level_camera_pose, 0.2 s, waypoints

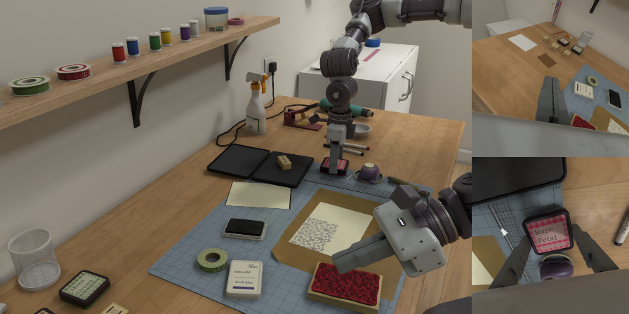R 276 596 1125, 0 100 0, 38 0 92, 75. L 121 416 475, -90 44 -4, -4 0 100, 0. Camera 1370, -2 45 89, 100 3 0
R569649531500600500538500592075 L530604369410544496496500600000

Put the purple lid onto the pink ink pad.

R569647531500600500538500592060 L531604369410544497496500600000
